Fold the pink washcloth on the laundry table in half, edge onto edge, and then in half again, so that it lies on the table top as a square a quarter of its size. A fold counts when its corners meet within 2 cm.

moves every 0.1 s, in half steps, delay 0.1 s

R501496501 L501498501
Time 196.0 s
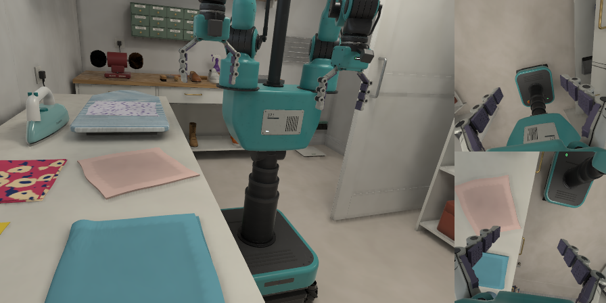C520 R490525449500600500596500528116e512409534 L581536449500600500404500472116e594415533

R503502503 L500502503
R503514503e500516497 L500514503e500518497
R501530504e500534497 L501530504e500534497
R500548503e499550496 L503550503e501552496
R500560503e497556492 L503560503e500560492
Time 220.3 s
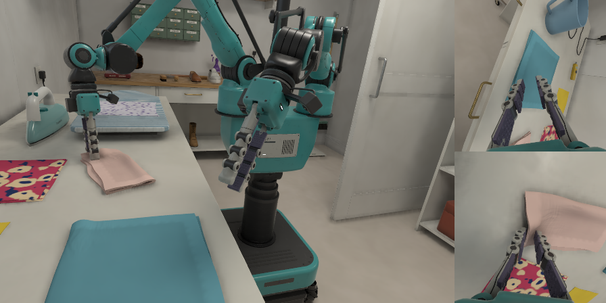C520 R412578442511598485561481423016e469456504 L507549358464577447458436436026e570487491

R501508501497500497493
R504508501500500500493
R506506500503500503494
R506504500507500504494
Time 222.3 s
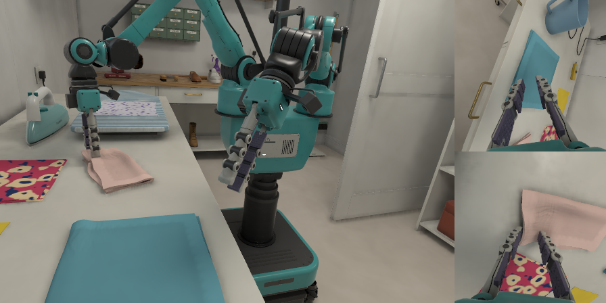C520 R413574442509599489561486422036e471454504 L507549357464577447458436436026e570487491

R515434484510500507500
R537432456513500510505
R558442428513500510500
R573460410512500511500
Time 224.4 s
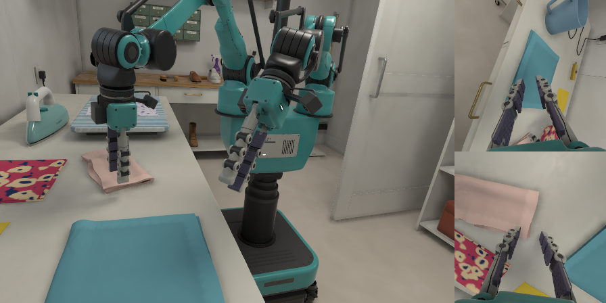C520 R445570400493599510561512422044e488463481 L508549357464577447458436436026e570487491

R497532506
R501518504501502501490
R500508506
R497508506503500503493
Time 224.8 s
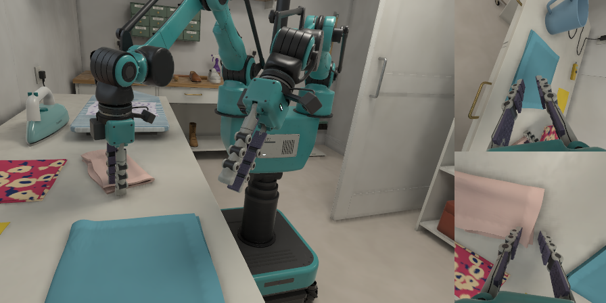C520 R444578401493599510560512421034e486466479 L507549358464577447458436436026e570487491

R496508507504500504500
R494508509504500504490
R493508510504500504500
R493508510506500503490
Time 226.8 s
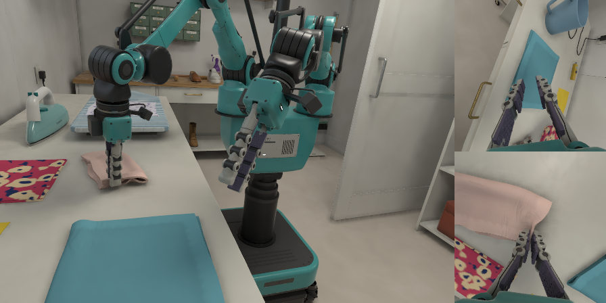C520 R441577405492599511560514421004e486464481 L507549357464577447458436436026e570487491

hold
R496486507497500497500
R492474514494500494500
R485460521490500493500
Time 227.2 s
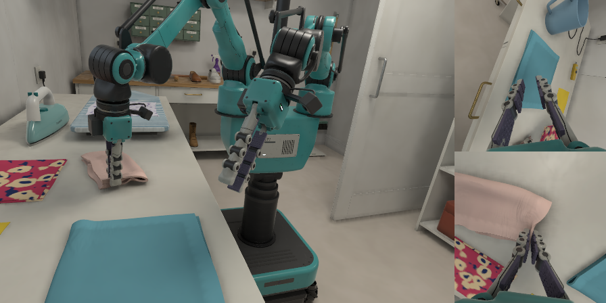C520 R441576405492599510560513421004e486464481 L507549357464577447458436436026e570487491

R482456527490500493500
R485464521
hold
hold
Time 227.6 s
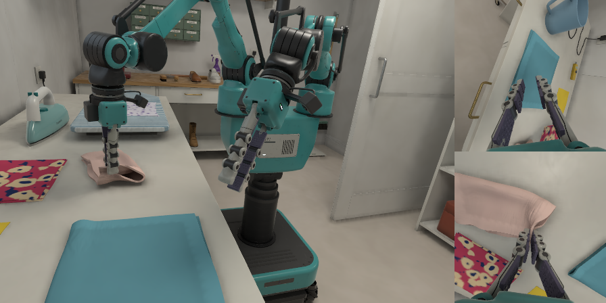C520 R438571409496600506561507421004e485459486 L507548358464577447458436436026e570487491

hold
hold
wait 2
R492474517493500496500
R481452531489500492500
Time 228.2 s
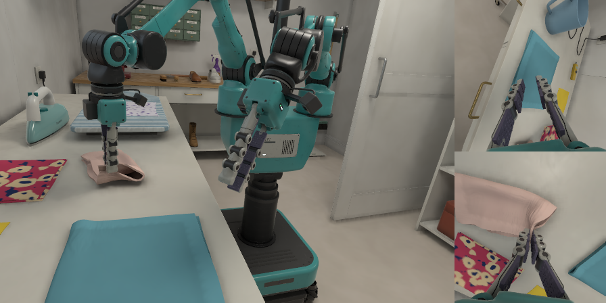C520 R438570409496600506561507421004e485459487 L507549357464577447458436436026e570487491

R466434553483500486500
R453434569479500485500
R445452580477500483500
R441474587477500483500
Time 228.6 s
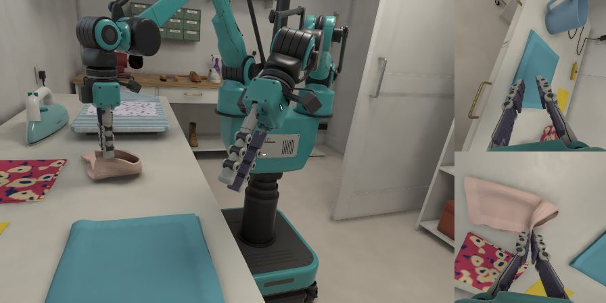C520 R433562415501600498561498421003e484453495 L507549358464577447458436436026e570487491

R443496582479500485500
R452508570484500488500
R470510546490500493500
hold
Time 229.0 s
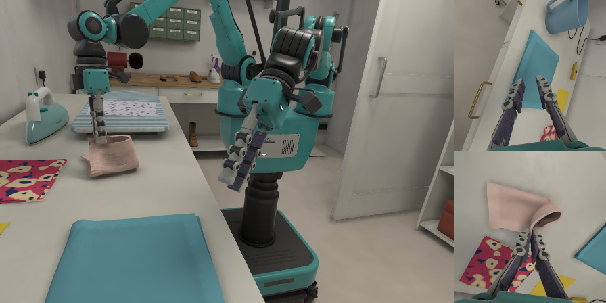C520 R424560428510599486560483422003e480449505 L507549358464577447458436436026e570487491

R496500510499500499500
hold
hold
hold
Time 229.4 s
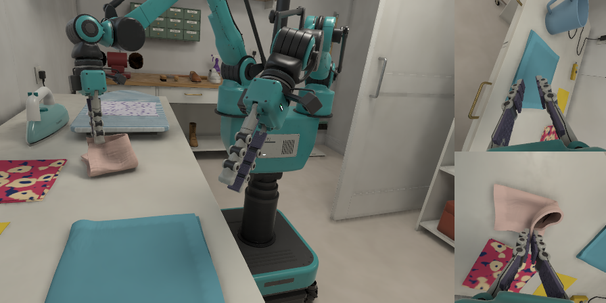C520 R422562430512598485560481422003e479449506 L508549357464577447458436436026e570487491

hold
hold
R490502519496500499500
R478510534491500494500
R468520550489500492500
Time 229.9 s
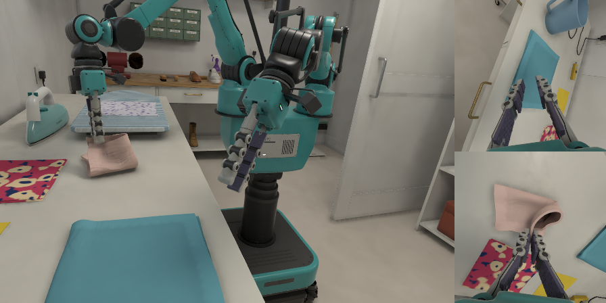C520 R422562431512598484560480422003e479449506 L507549357464577447458436436026e570487491

R461528557487500490500
R461536557487500490500
R463540556487500490500
R471538547489500492500
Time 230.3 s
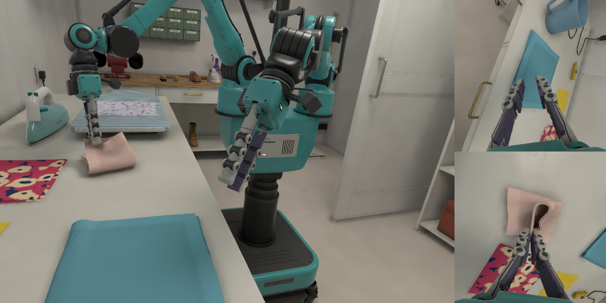C520 R416566439517596478558472424003e473451509 L507549358464577447458436436026e570487491

R478532537493500493500
R488520524496500496500
R493508513
hold
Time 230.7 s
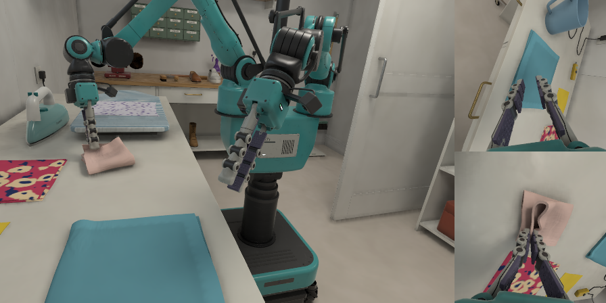C520 R412572445521594473557466425003e468454510 L507549357464577447458436436026e570487491

hold
hold
R504478499
R506462494
R504466499
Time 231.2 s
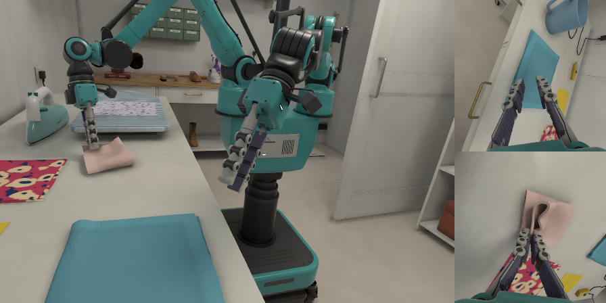C520 R412572445521594473557466425003e467454510 L507549357464577447458436436026e570487491

R499486507
R493510513
R490522516
R492518511
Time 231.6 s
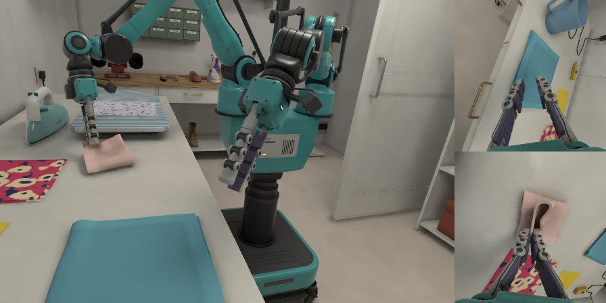C520 R412570446521594473557466425003e469452511 L508549357464577447458436436026e570487491

hold
hold
hold
hold
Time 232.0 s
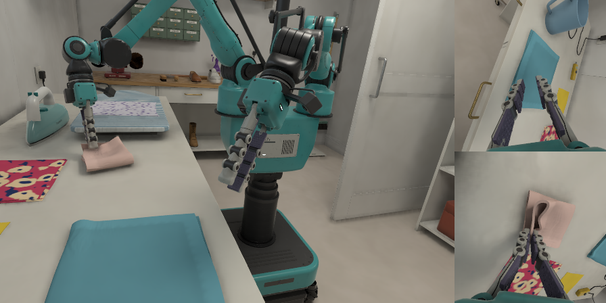C520 R410572447521594473557466425003e467454511 L507549357464577447458436436026e570487491

hold
R501492501500500500529
R503486503
R503486503
R501488504
R500490503
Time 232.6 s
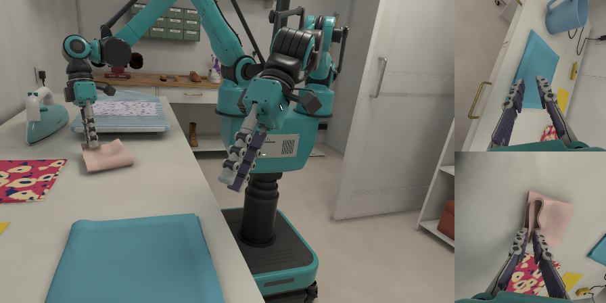C520 R411571447521594473557466425022e467453511 L507549357464577447458436436026e570487491

R500488503
R497476506
R495458511500500500528
R493426513
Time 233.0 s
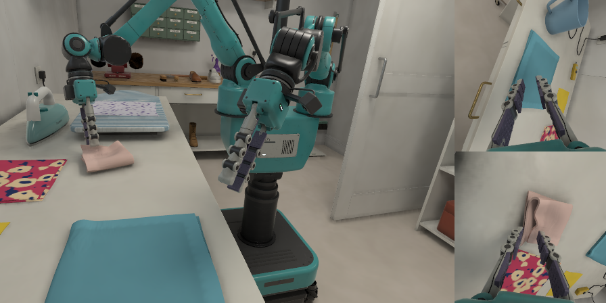C520 R410570447521594473557466425032e468453511 L507549357464577447458436436026e570487491

R493396513
R496376510
R499372507
R501386504
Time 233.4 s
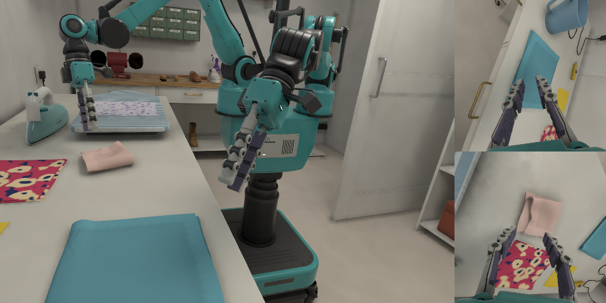C520 R409556449521594473557466425060e473448516 L507549357464577447458436436026e570487491

R501408501
R501440501
hold
hold
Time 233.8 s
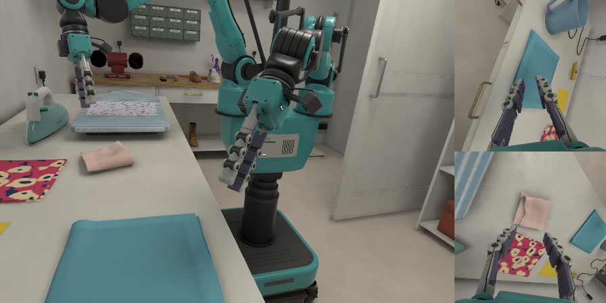C520 R409541449521594473557466425060e479444519 L507549357464577447458436436026e570487491

hold
hold
R500532497499500501505
R498570490499500501512
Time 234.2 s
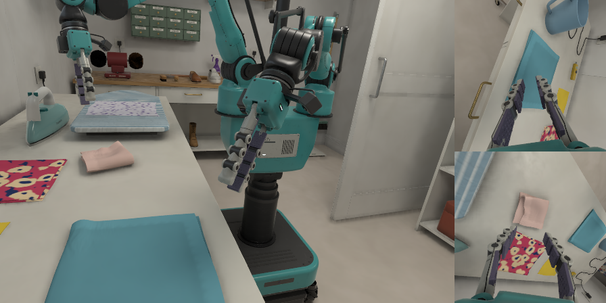C520 R409540449521594473557466425060e479444520 L507549357464577447458436436026e570487491

R495608485
R494624480
R493626482
R495618485
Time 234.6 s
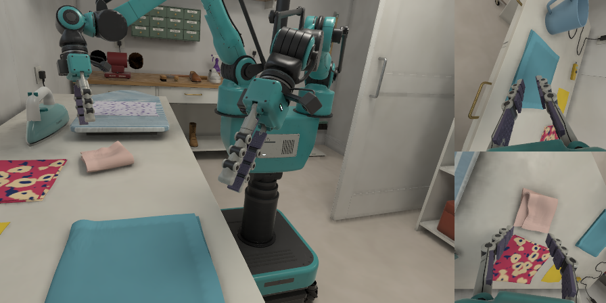C520 R408557446521594472557466425072e474448515 L507549357464577447458436436026e570487491

R498598490
R501576493500502500490
R504546496
R506524494500500500482
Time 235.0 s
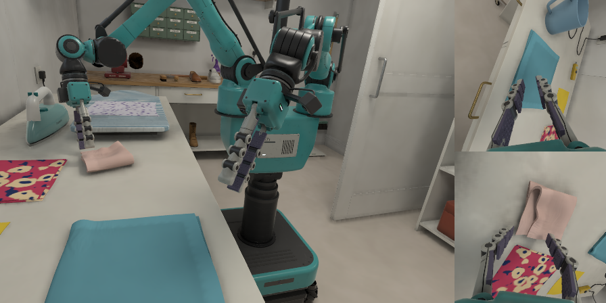C520 R407573444520594472557466425072e466455509 L507549357464577447458436436026e570487491

R508510494
R508504491500500500495
R508502491
R507500493
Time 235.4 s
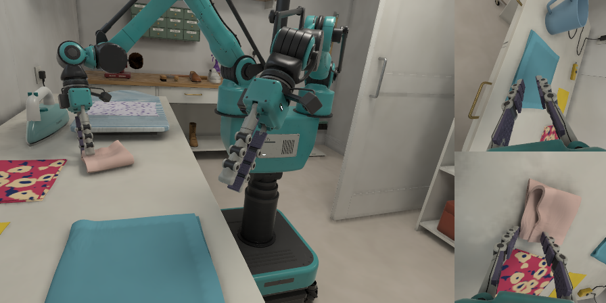C520 R408576443521594472557466425049e464457508 L507549357464577447458436436026e570487491

hold
hold
hold
R501492501497500500500
R501488501496500499500
